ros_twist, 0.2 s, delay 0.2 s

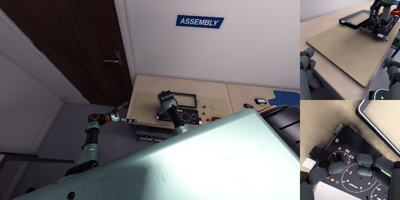R 404 -253 48, 4 -15 -99, 26 -95 15, 19, tips 0 -17 126, 12 19 130, -12 19 130. L 477 -4 78, 15 -89 -42, -99 -16 0, 126, tips 0 75 145, 12 -74 147, -12 -74 147. Base. Head -20 60. Camera 112 -21 828, 47 -17 -86, -34 -94 0

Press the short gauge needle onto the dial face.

right_twist: {linear: {x: -0.001, y: -0.002, z: 0.068}, angular: {x: 0.00, y: 0.00, z: 0.00}}
right_gripper: {position: 0.027}
right_thumb: {thumb_x: 0.000, thumb_y: -0.013, thumb_z: 0.010}
right_index: {index_x: 0.000, index_y: 0.000, index_z: 0.000}
right_middle: {middle_x: 0.000, middle_y: 0.000, middle_z: 0.000}
left_twist: {linear: {x: 0.003, y: -0.001, z: -0.002}, angular: {x: 0.00, y: 0.00, z: 0.00}}
left_gripper: {position: 0.126}
left_thumb: {thumb_x: 0.000, thumb_y: 0.000, thumb_z: 0.000}
left_index: {index_x: 0.000, index_y: 0.000, index_z: 0.000}
left_middle: {middle_x: 0.000, middle_y: 0.000, middle_z: 0.000}
cmd_vel: {linear: {x: 0.000, y: 0.000}, angular: {z: 0.00}}
head: {pan: 0.00, tilt: 0.00}
